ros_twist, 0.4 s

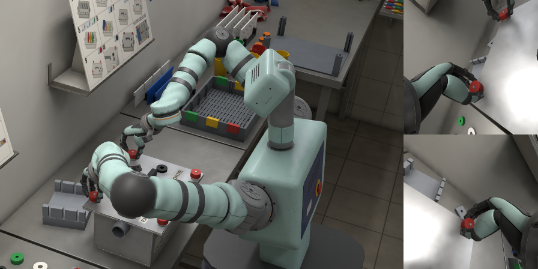R 481 -48 160, 1 0 -100, 98 -22 1, 22, tips 11 20 104, 21 51 105, 6 57 106. L 480 179 160, 1 -1 -100, -85 52 -1, 22, tips 17 -21 104, 22 -58 106, 3 -53 105. Base. Camera -192 1438 1256, 26 -81 -53, -93 -36 11

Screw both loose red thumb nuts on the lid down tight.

right_twist: {linear: {x: 0.000, y: -0.001, z: 0.000}, angular: {x: 0.00, y: 0.00, z: 0.00}}
right_gripper: {position: 0.030}
right_thumb: {thumb_x: 0.002, thumb_y: -0.014, thumb_z: 0.000}
right_index: {index_x: 0.001, index_y: 0.020, index_z: 0.001}
right_middle: {middle_x: 0.000, middle_y: 0.015, middle_z: 0.000}
left_twist: {linear: {x: -0.001, y: -0.002, z: 0.001}, angular: {x: 0.00, y: 0.00, z: 0.00}}
left_gripper: {position: 0.031}
left_thumb: {thumb_x: -0.003, thumb_y: 0.014, thumb_z: 0.000}
left_index: {index_x: -0.001, index_y: -0.015, index_z: -0.001}
left_middle: {middle_x: 0.000, middle_y: -0.018, middle_z: 0.000}
cmd_vel: {linear: {x: 0.000, y: 0.000}, angular: {z: 0.000}}
